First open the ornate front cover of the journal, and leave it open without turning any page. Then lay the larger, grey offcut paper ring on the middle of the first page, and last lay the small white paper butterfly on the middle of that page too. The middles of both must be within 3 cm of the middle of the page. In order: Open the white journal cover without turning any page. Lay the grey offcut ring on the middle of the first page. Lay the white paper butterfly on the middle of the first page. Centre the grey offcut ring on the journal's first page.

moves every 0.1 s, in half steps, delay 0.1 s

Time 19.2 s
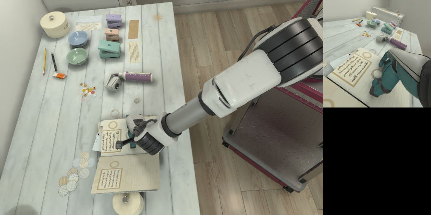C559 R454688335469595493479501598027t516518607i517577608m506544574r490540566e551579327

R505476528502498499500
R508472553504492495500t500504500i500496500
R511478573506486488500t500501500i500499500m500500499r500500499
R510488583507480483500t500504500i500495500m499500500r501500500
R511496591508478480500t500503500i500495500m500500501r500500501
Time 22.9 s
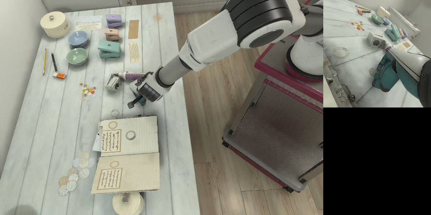C559 R459698379498600499448500585001t517535606i518558608m506543574r490540566e539574348

Rt500500499i500499500m500500499r500500499
Rm500500498r500500498
R503498500t500501500
Rt500501500m500500498r500500498
hold
hold
Rt500501500i500499500
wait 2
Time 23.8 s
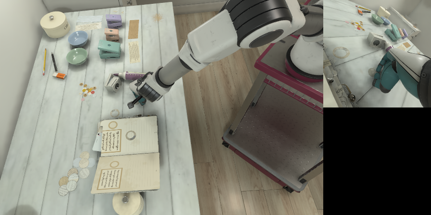C559 R459698379498600499447500585000t517535606i519555607m506543571r490540563e539574348

hold
hold
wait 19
R503496500
R503494500
R503490500
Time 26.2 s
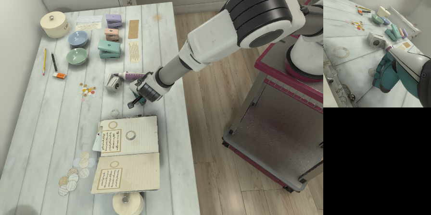C559 R459698379498600499447500585000t517536606i519554607m506543571r490540563e539574348

R502484499
R502478499t500501500
R503474500t500504501i500496501m500500503r500500503
R503472500
R503480500t500504500i500497500
